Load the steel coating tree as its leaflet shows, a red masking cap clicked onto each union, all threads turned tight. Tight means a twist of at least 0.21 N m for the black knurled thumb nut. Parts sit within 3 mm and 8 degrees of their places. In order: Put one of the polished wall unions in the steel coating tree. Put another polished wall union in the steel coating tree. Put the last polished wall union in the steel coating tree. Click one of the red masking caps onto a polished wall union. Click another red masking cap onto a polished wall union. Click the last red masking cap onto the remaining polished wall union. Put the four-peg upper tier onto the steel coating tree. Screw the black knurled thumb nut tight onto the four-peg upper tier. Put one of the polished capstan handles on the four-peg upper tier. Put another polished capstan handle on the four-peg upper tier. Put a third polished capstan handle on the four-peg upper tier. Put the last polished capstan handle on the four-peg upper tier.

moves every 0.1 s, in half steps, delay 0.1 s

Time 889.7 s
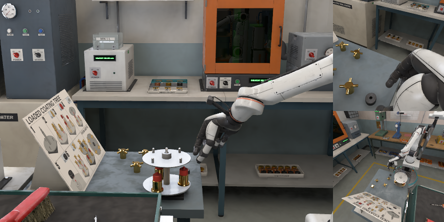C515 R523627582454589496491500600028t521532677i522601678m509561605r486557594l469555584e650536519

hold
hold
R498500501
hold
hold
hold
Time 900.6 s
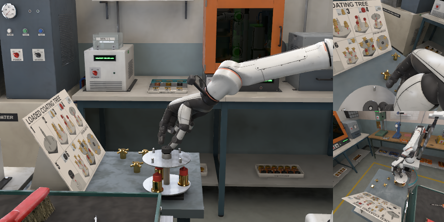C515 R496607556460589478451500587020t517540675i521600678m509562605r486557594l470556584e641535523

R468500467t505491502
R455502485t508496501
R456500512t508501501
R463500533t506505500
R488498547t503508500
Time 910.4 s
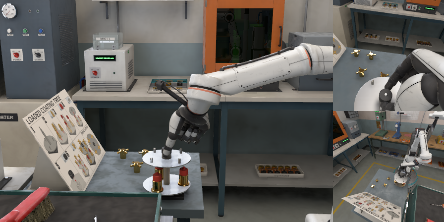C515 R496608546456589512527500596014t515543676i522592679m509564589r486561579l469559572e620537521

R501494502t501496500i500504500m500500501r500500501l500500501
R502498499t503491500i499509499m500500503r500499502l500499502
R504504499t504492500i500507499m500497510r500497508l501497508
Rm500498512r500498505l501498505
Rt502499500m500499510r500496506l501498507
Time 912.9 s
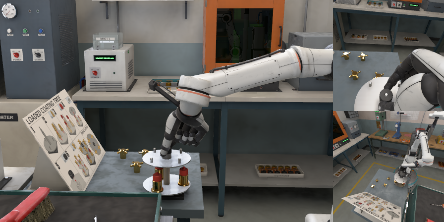C515 R495608546459589520544500590011t518543676i523589678m509562598r486557587l470557578e612539519

R499500498500534500500
R499500498499536498500t510529491m500500496r499501496l500501497
R499500498499536498500m500501496l500501497
R499500498500536500500t513529491r499501497
R498500501502536499500t514529491m500502498r500502498
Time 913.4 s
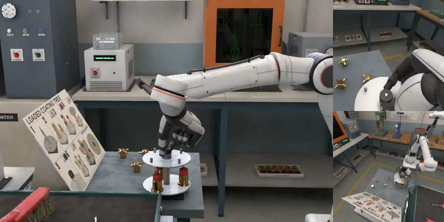C515 R495608545468589532571501571010t514544675i523589678m509562591r486559581l469559574e597546516

R497502503502536499500
R497502503500530500500
R499502502500516500500t515529491r499501499
hold
hold
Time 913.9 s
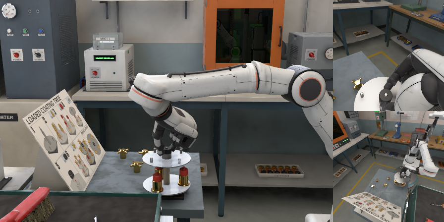C515 R495608545477589539587500550011t516544676i523589678m509564589r486560580l469559572e585553516

R501500502500502500500t513525492i503475491
R501498502t505511498i500489497
Rt500499500i499500500
R501496504t500499500i500501500
R502496501t501498500i501501500
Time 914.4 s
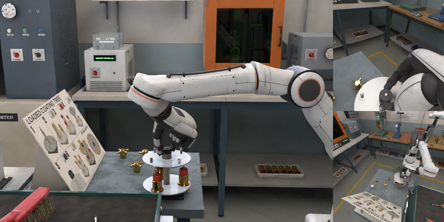C515 R495607545477589540587500549013t516543676i523591679m509564589r485560579l469559572e585554515

R504494501t501498500i501501500
R507482494t501496500i500503500m500500501r500500501l500500501
R509472489t503491500i499508499m500499507r501496504l500499502
R518470483500498500500t504493500i498507499m500497511r500497509l501497507
R526478481499494498500m500498511r500499506l501498504
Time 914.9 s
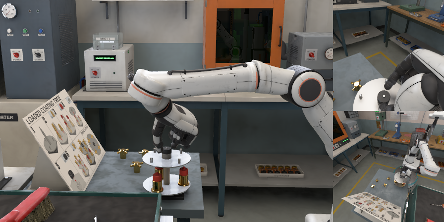C515 R496604544477589540587500549021t517537676i523596678m509564592r486559581l468559573e586553515

R537496477498486499500i499501500m500499508r500500504l501498507
R547516475495482497500t501500500m500500503r500500503l501499506
R546526479497482497500m500500503
R537534484497484497500t501500501r500500503
R523532492498490499500r500500503
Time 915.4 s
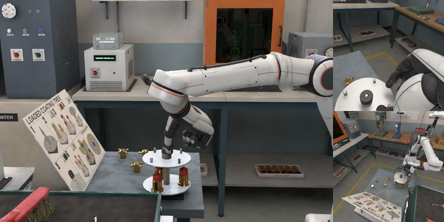C515 R505605538474590535580500560026t520533676i522600678m509561604r486557590l470555583e599545515

R510526497r500500503l500500501
hold
R502504501
Rr500500501
hold
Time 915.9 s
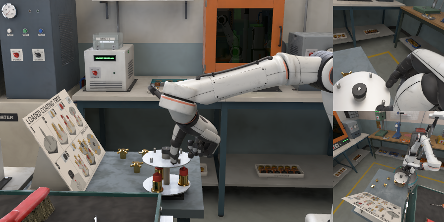C515 R508611536473590533577500564026t521533677i522600678m509561605r486557593l469555585e602543515

R503502503
R511504511
R519506518
R516506514t499501499
R508506508t498503499
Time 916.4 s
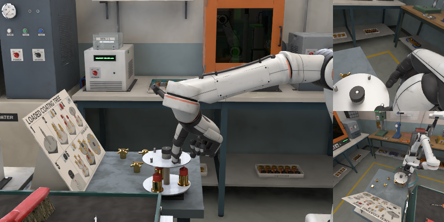C515 R510611538472590532577501564031t523529677i522600678m509561605r486557594l469555585e604542516

Rt497506499
Rt497507499
Rt497508499
Rt497509499
Rt496510499
R508504506t496511498
R508504508
Rt496512498
Rt496513498
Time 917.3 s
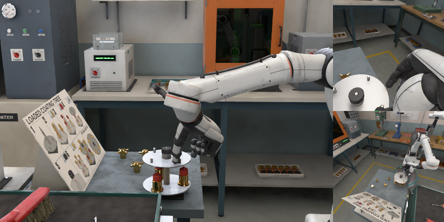C515 R510611538472590532577501564031t522528677i522600678m509561605r486557594l469555585e605542516

Rt496514498
Rt497515498
Rt497516498
Rt497516497
R508506506t497517497
R510506508
R513506509t496518497
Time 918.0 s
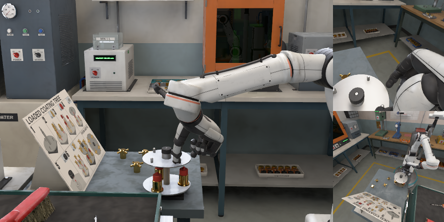C515 R510611538472590532577502564030t522529677i522600678m509561605r486557594l469555585e605542516

hold
Rt496520496
Rt496521496
Rt497522496
Rt497523495
hold
R510506508t497524495
R513506509t497525495
R515506510
R513506511t496526494
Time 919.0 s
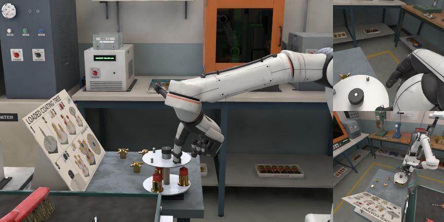C515 R511611539471590532577502564031t522529677i522600678m509561605r486557594l469555585e606541516

Rt496527494
Rt497529493
R513506509
Rt497530493
Rt497531492
hold
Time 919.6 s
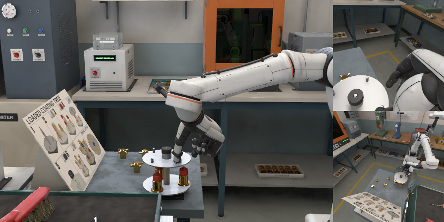C515 R511611539471590532577502564031t521528677i522600678m509561605r486557594l469555585e607541516

R513506511t497532492
R516506512t497532492
R516506512t497532491
Rt498532491
Rt498532491
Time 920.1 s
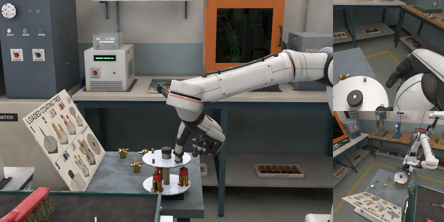C515 R511611539471590532577502564029t521531677i522600678m509561605r486557594l469555585e607541517

Rt498532491
Rt498532491
Rt498533491
R510506508
R497506497
R484506486
R489506489
Rt498520494
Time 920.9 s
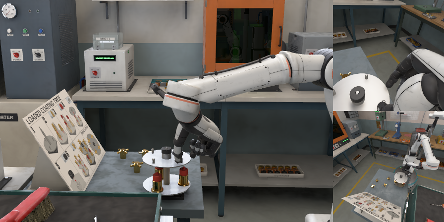C515 R509611537472590532577501564016t521543675i522600678m509561605r486557594l469555585e604543515

Rt498513496
Rt498510497
R507500504t498508498
R512484499t498505499
R513466494t498503499
R508460498500492500500t499500500
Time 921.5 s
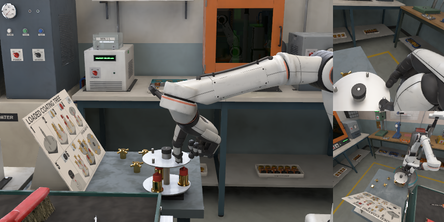C515 R509610536473591533577500563012t519547674i522601678m509561605r486557594l469555585e603543515

R499468504500482500500t501488503
R496478509502472501500t502485503
R494484510502466501500t503487502
R495488512501466502500
R495492512501466502500
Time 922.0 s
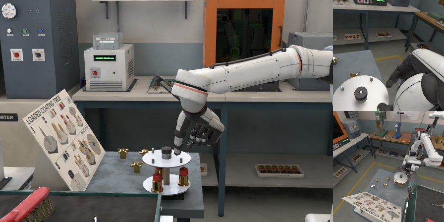C515 R508603537467590528564500577023t521536676i522601678m509561605r486557594l469555585e611540516

R495492514501464504500
R495492512501464504500
R495492512501466502500
R493494512501466502500
R492494515501464504500
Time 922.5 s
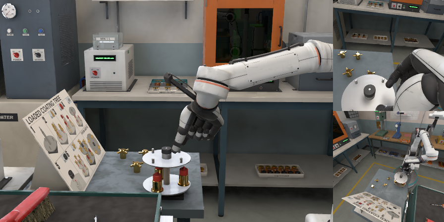C515 R505602539458589516535500594026t521533676i522601678m509561605r486557594l469555585e624536520

R494494514501464504500
R494496514499466504500
R492496515499466504500
R492496515501464502500
R492496515501464502500
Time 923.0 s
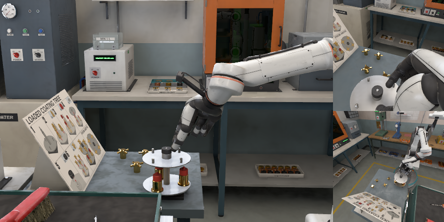C515 R502601541453588501503500600026t521533676i522601678m509561605r486557594l469555585e637535523

R492498515499466504500
R492498515499466504500
R492498515499464502500
R490498515499464502500
R490502515499466504500
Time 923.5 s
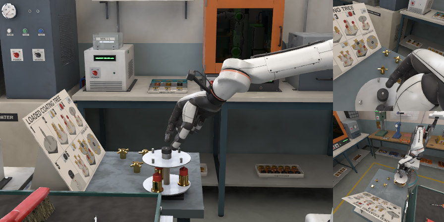C515 R499601544455588485470500595026t521533676i522601678m509561605r486557594l469555585e645535523

R490504515499466504500
R492510515499470504500
R492516515499476504500
R494522510499486502500
R499522504
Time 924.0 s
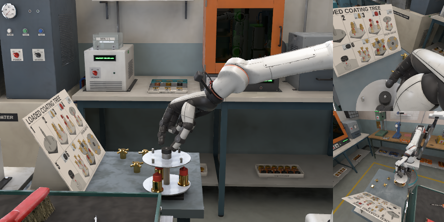C515 R496604546459587471443500582026t521533676i522601678m509561605r486557594l469555585e645535522

R502516501501500502500
hold
hold
hold
R491500511
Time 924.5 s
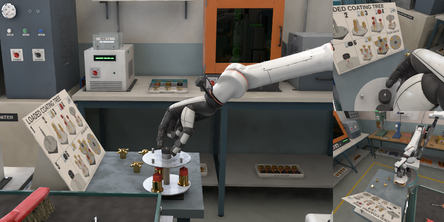C515 R496607547459586470441500581026t521533676i522601678m509561605r486557594l469555585e645535522

R481500520
R468502513
R459500503t500502500
R456498514t501506500
R464498535t501509500
